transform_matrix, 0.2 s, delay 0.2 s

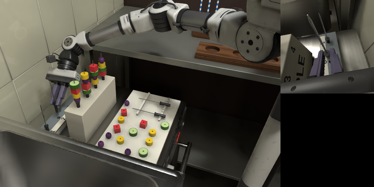R 764 326 104, -39 67 -63, 87 50 -1, 13. Base. Camera 54 607 664, 57 -57 -59, -70 -71 1
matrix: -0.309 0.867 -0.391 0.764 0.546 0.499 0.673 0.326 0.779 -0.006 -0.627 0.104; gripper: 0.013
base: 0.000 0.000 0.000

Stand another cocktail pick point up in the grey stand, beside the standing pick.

matrix: -0.309 0.867 -0.391 0.763 0.546 0.499 0.673 0.326 0.778 -0.006 -0.628 0.098; gripper: 0.000
